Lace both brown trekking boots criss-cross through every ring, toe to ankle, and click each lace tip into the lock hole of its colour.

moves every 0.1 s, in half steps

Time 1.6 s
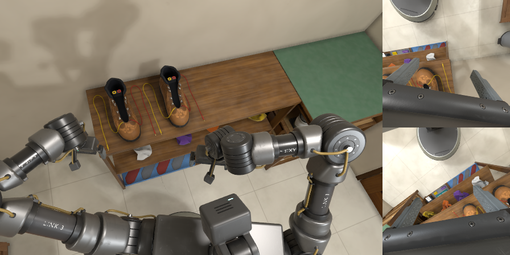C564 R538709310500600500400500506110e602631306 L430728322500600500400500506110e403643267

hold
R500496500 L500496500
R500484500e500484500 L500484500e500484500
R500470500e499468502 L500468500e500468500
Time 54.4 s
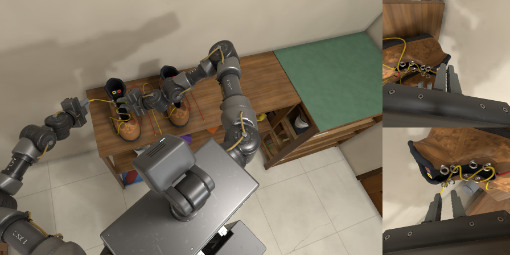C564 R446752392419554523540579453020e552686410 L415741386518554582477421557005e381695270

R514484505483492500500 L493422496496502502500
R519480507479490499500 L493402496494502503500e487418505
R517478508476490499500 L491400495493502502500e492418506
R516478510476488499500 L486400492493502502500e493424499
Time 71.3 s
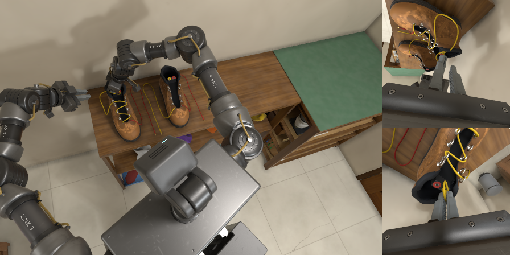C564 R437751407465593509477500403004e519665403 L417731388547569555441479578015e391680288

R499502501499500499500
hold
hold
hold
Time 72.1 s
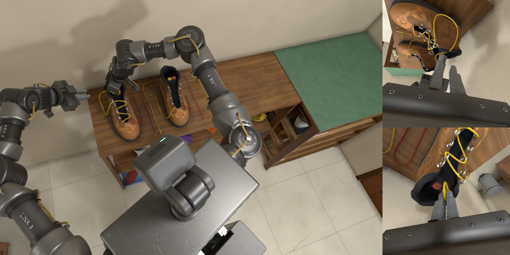C564 R437752407466594508477500403004e518665403 L417732389547569554441479578015e391680288

hold
hold
R501498499501500501510
hold
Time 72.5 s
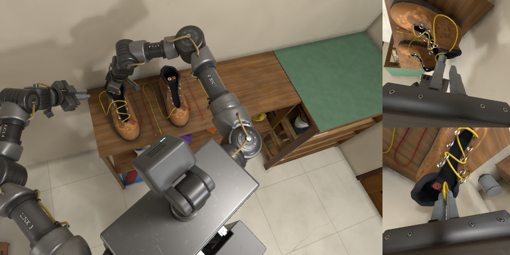C564 R437752407466594508477500403007e518665403 L417732389547569554441479578015e391680288

R501498499
hold
R501498499
R501482499
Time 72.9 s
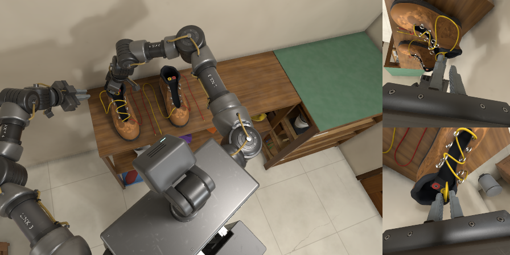C564 R437751407466594508477500403014e519665403 L417732389547569554441479578015e391680288

R504462498
R507452498
R507452498500496500500
R514466505502484504500
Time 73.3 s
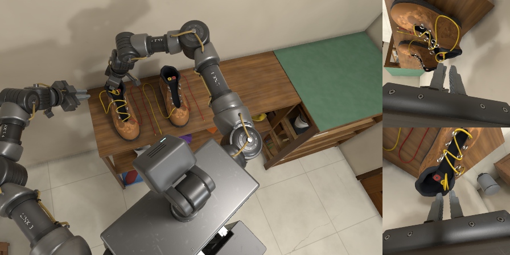C564 R438741407465594507480500402014e521660403 L417732389547569554441479578015e391680288

R523478511503472511500
R530484515505468515500e574498524
R532484516505466518500e574498521
R533484515505464518500e570500517
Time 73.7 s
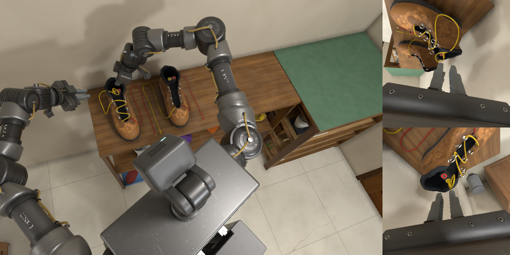C564 R444738410456590502500502400014e534659407 L417732389547569554441479578015e391679288

R530482512503464517500
R529482513505466515500
R530484512505466515500
R531484513505464518500
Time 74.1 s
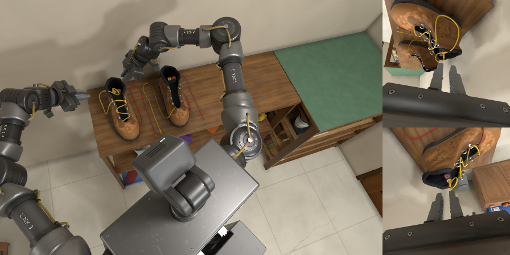C564 R451734413445583490528508404014e548660410 L417732389547569554441479578015e391680288

R531482513505464518500
R531482513505466515500
R533482512505466515500
R531482511503464517500
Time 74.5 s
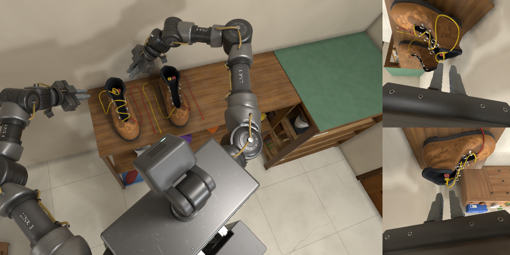C564 R458730416439576478551516415014e558661410 L417732389547569554441479578015e391680288

R530484512505468515500
R519490507502480510500
hold
hold
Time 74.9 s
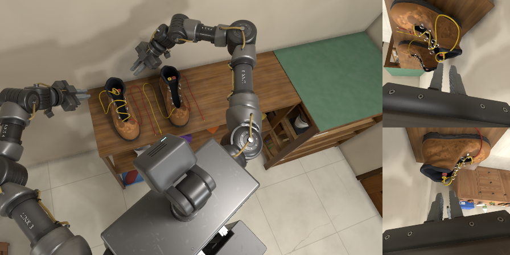C564 R461728417438573471560520422014e562662410 L417732389547569554441479578015e391680288

hold
hold
hold
B500500496
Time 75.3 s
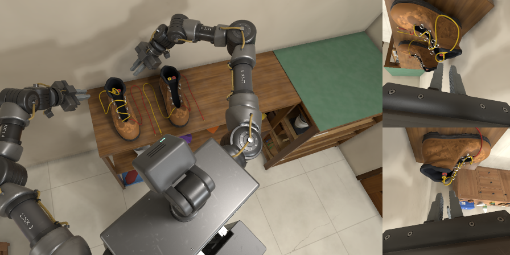C564 R461728417438573471559520422014e562662410 L417732389547569554441479578015e391680288

B500500486
B500500472
R506500503501500501500 L504500501 B500500458
L507500504 B500500446
